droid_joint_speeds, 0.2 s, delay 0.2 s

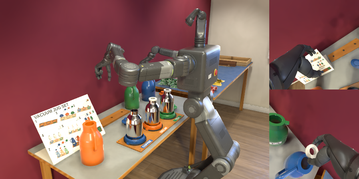R joints 66 46 -54 69 69 -64 -3, 624 -336 279, 0 -1 -100, 95 32 0, 51, tips 16 13 124, 24 79 126, 6 79 125, -10 42 57, -22 42 52. L joints 93 71 -77 110 73 -75 40, 481 341 402, 1 -1 -100, -100 0 -1, 67, tips 15 -6 124, 24 -88 125, 6 -88 125, -10 -41 66, -22 -39 60. Torso joints 370. Base. Camera -512 1373 811, 56 -76 -33, -81 -58 -2

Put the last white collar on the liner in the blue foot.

[-0.01, 0.00, 0.01, -0.03, 0.02, 0.01, -0.03, 0.62, 0.000, 0.000, 0.000, 0.000, 0.000, 0.000, 0.000, 0.000, 0.000, 0.000, 0.000, 0.000, 0.000, 0.000, 0.000, 0.01, -0.03, 0.00, 0.01, -0.01, -0.02, 0.03, 0.30, 0.000, 0.000, 0.000, 0.000, 0.000, 0.000, 0.000, 0.000, 0.000, 0.000, 0.000, 0.000, 0.000, 0.000, 0.000, 0.000, -0.034, 0.108, 0.00]
